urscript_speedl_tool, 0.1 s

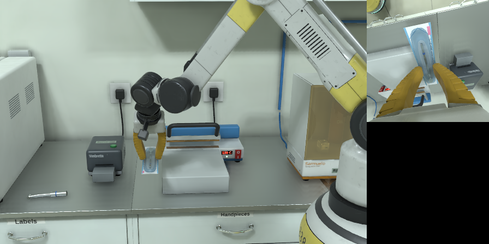R -101 503 1195, -3 91 41, -100 0 -6, 27. Camera 625, 0 31 95, 100 0 0

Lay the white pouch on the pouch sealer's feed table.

speedl(in_tool([-0.037, -0.224, 0.038, 0.00, 0.00, 0.00]), a=5)
rq_move(214)
